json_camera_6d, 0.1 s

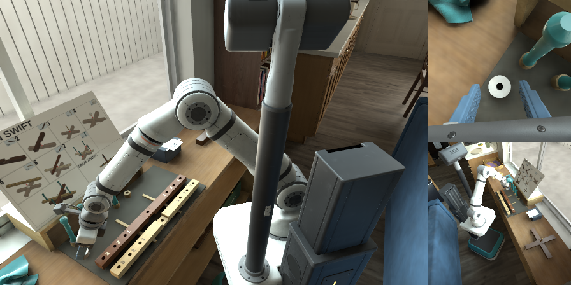R -403 321 816, -42 79 46, -17 -56 81, 53. Base. Camera 773, -1 -82 -57
{"arm": {"position": [-0.403, 0.321, 0.816], "rotation": [-0.892, -0.266, -0.365, -0.166, -0.560, 0.812], "gripper": 0.053}, "base": [0.000, 0.000, 0.000]}

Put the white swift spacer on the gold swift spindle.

{"arm": {"position": [-0.409, 0.338, 0.826], "rotation": [-0.891, -0.267, -0.366, -0.166, -0.560, 0.812], "gripper": 0.053}, "base": [0.000, 0.000, 0.000]}
